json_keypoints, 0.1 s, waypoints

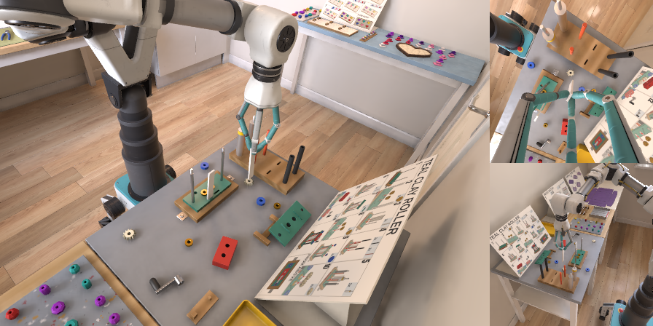R 539 16 165, 0 0 -100, 100 1 0, 2, tips 0 -11 199, 5 3 199, -5 4 199. Base. Camera 835 -450 637, -41 60 -69, 76 64 10
{"arm": {"points": [538.3, 16.0, 284.9, 527.6, 16.0, 164.9, 550.1, 16.2, 165.0], "thumb": [0.0, -11.0, 199.2], "index": [4.7, 3.3, 198.9], "middle": [-5.1, 3.5, 199.1]}, "base": [0.0, 0.0, 0.000]}

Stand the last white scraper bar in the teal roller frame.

{"arm": {"points": [512.8, -39.5, 280.9, 502.9, -39.4, 160.9, 522.9, -39.3, 160.9], "thumb": [0.0, -5.6, 197.6], "index": [-1.1, -0.4, 196.3], "middle": [0.9, -0.3, 196.8]}, "base": [0.0, 0.7, 0.000]}
